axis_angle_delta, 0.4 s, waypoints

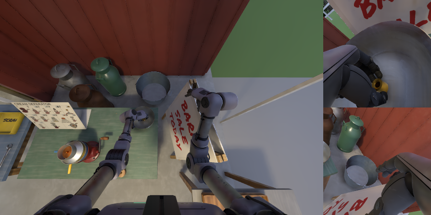R 480 -189 394, 0 0 -100, 87 50 0, 96, tips 15 -12 123, 26 105 124, 5 106 125, -16 106 122, -40 102 103. L 473 163 32, 0 -1 -100, -50 87 -1, 27, tips 15 -26 124, 22 -68 125, 5 -67 125, -11 -40 66, -27 -38 59. Base. Head 0 69. Camera 216 0 987, 36 0 -93, 0 -100 0

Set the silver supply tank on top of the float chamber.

right position: -0.1 0.0 0.0; rotation: 0.41 0.54 -0.73 0.4; thumb: 0.0 0.0 0.0; index: 0.0 0.0 0.0; middle: 0.0 0.0 0.0; ring: 0.0 0.0 0.0; little: 0.0 0.0 0.0
left position: 0.0 0.0 0.1; rotation: 0.99 -0.11 -0.02 0.5; gripper: 1.8; thumb: 0.0 -0.1 0.0; index: 0.0 0.6 0.0; middle: 0.0 0.7 0.0; ring: 0.0 0.0 -0.1; little: 0.0 0.0 0.0
base: 0.0 0.0 0.0
head: -0.1 0.0
